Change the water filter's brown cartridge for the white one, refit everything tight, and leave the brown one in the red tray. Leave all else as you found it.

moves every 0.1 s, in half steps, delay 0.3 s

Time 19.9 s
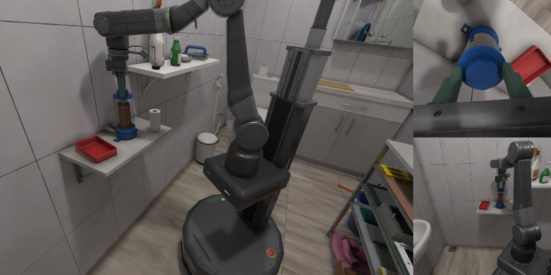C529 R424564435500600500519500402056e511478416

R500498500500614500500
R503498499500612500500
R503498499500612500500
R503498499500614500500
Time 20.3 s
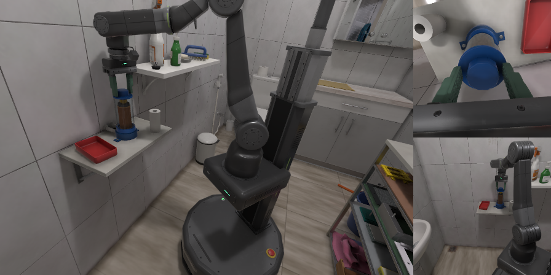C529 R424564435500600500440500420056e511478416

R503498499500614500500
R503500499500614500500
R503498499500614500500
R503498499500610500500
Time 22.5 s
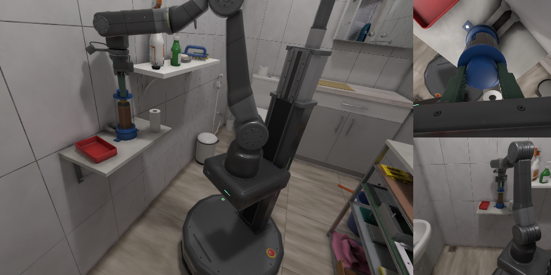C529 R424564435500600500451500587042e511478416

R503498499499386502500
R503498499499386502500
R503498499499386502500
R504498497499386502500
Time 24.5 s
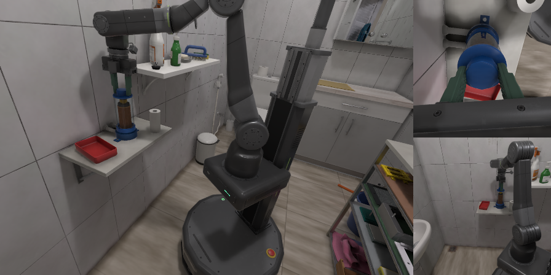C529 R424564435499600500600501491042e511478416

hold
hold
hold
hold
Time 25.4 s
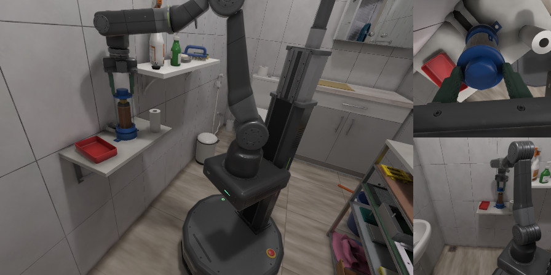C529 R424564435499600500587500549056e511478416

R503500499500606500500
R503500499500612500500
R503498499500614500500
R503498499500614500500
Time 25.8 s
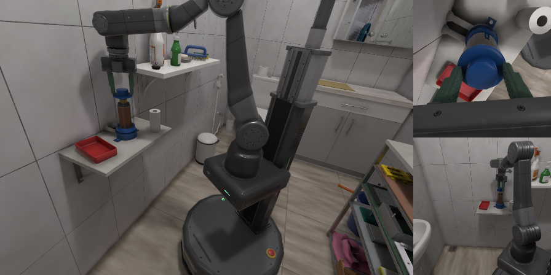C529 R424564435500600500600500508056e511478416

R503498499500612500500
R503498499500612500500
R501498498500614500500
R503498499500614500500
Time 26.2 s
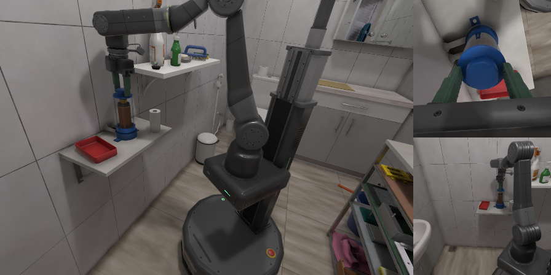C529 R424564435500600500573500432056e511478416

R503500499500614500500
R503500499500614500500
R503498499500614500500
R503498499500612500500
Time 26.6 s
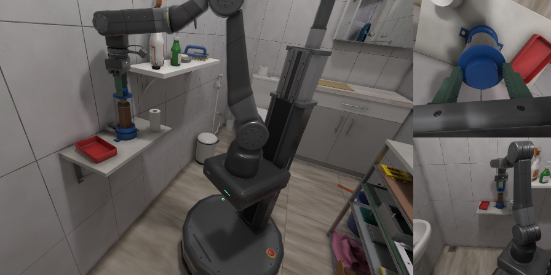C529 R424564435500600500498500400056e511478416

R503498499500612500500
R501498498500614500500
R501498498500614500500
R502498501500614500500
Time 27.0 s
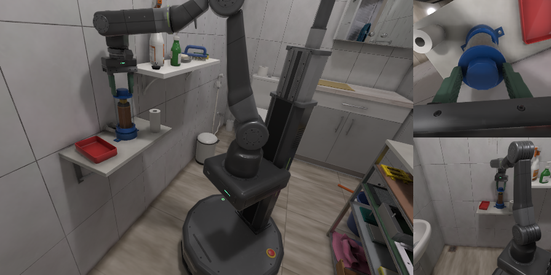C529 R424564435500600500425500434056e511478416

R502498501500614500500
R503498499500612500500
R503500499500610500500
R503500499500602500500
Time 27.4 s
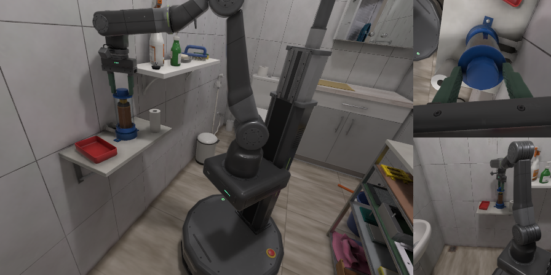C529 R424564435500600500401500512056e511478416

R503498499500584500500
R503498499500550500500
hold
hold
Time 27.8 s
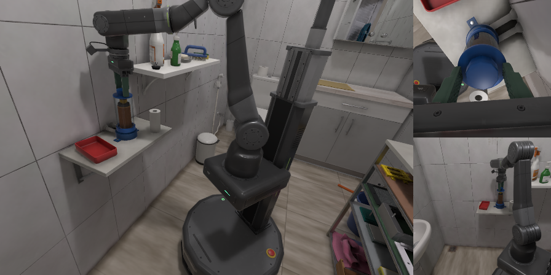C529 R424564435500600500440500580056e511478416

R503498499500500500476
hold
hold
hold
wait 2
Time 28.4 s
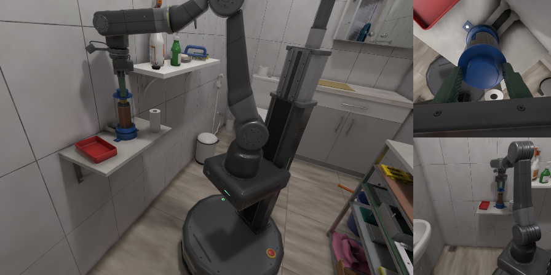C529 R424564435500600500459500591056e511478416

hold
hold
R501498498500466500500
R501498498500430500500
R501498498500406500500
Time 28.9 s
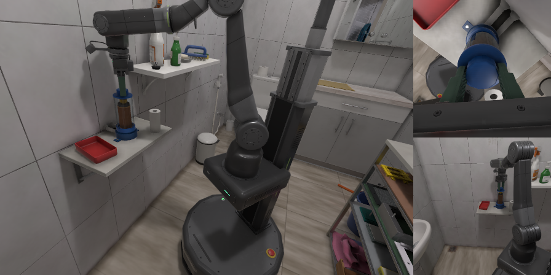C529 R424564435500600500459500591042e511478416

R501498498500392500500
R501498498499388502500
R504498497499388502500
R504498497499386502500
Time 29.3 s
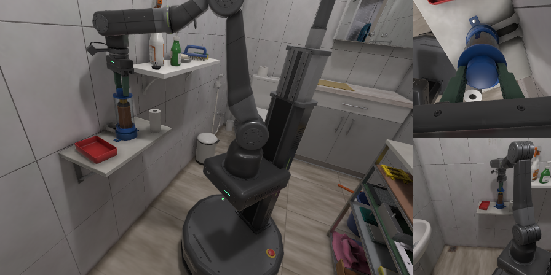C529 R424564435500600500418500558042e511478416

R504498497499386502500
R504498497499386502500
R504498497499386502500
R504498497497386501500
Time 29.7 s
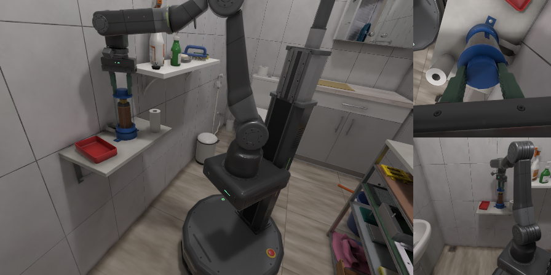C529 R424563435500600500402500478042e511478416

R504498497497388501500
R504498497497388501500
R505498498498386499500
R505498498498386499500
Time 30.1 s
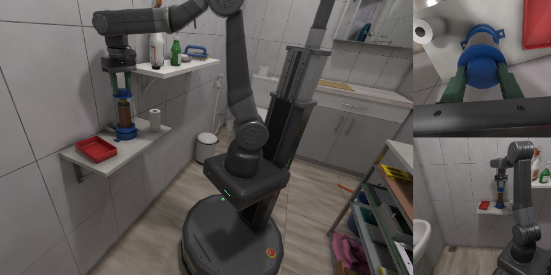C529 R424563435500600501451501413042e511478416

R505498498498388499500
R504498500498388499500
R504498500498386499500
R504498500498386499500
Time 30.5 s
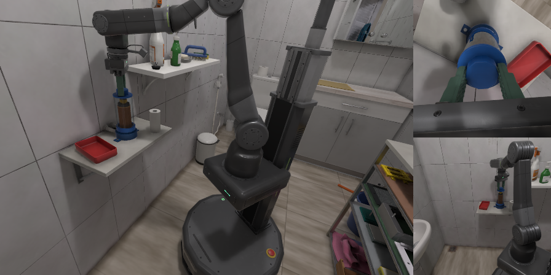C529 R424563435500600501532501405042e511478416

R504498500498386499500
R504498500498386499500
R504498500498390499500
R503498499500400500500
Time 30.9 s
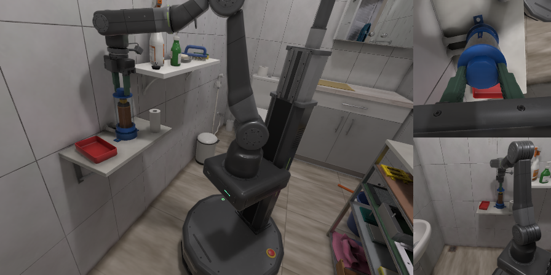C529 R424563435499600500592501461042e511478416

R503498499501416498513
R503498499501450498500
hold
hold
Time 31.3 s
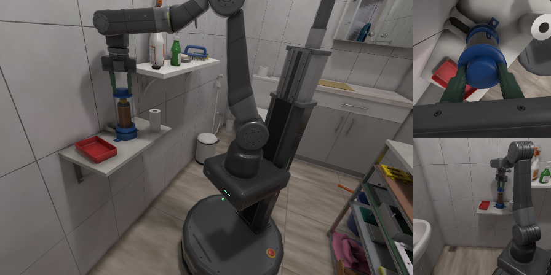C529 R424563435499600500593501536042e511478416

R502500501500500500500
hold
hold
hold
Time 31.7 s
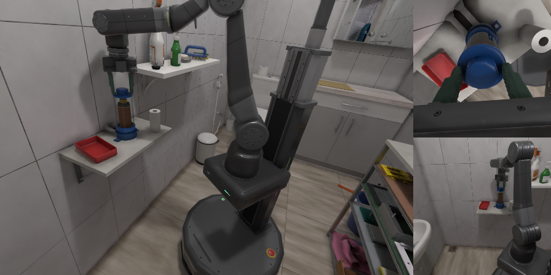C529 R424563435500600500587500549055e511478416

R503498499500534500500
R503498499500570500500
R503498499500594500500
R501498498500606500500
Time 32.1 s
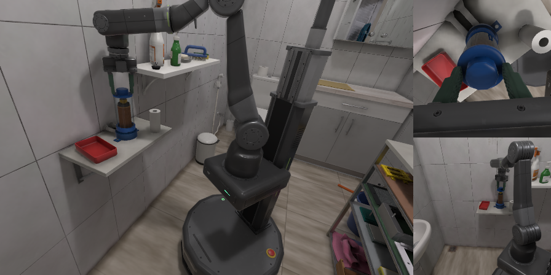C529 R424563435500600500588500547055e511478416

R501498498500612500500
R503498499500614500500
R503498499500614500500
R503498499500614500500
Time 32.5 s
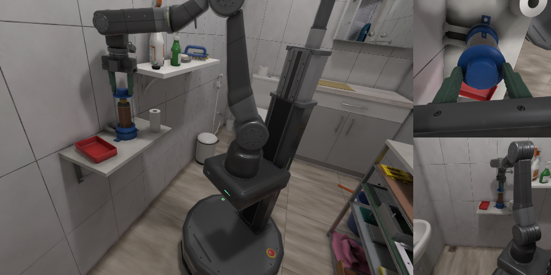C529 R424563435500600500599500488055e511478416

R503500499500612500500
R503500499500612500500
R503498499500614500500
R503498499500614500500
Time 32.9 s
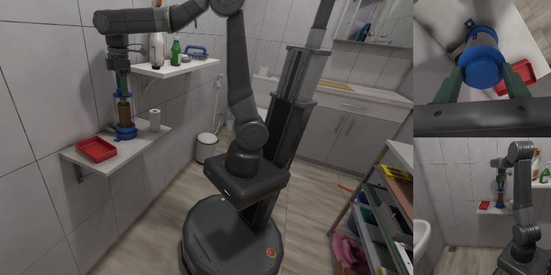C529 R424563435500600500548500412055e511478416

R503498499500614500500
R501498498500614500500
R501498498500614500500
R503498499500612500500
